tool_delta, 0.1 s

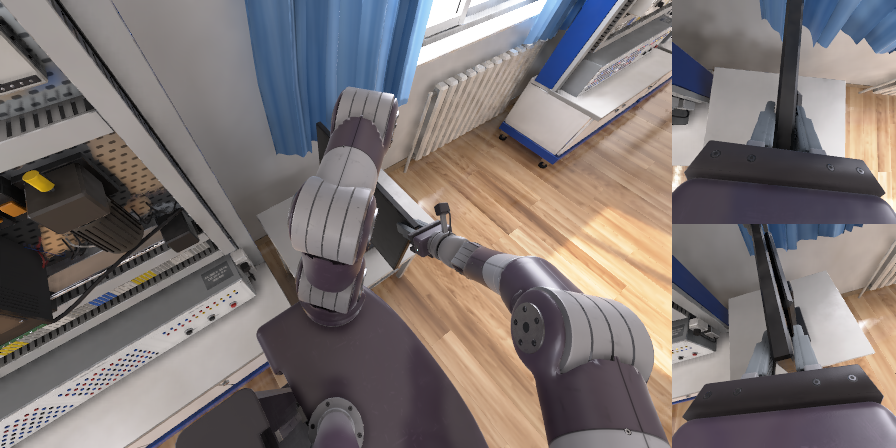R 197 637 371, -37 59 72, 89 0 46, 27. L 28 632 627, -31 81 51, 87 2 50, 26. Camera 1016, 0 86 51, 100 0 0

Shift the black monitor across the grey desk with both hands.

R491500505497499502491 L495497502497499502474
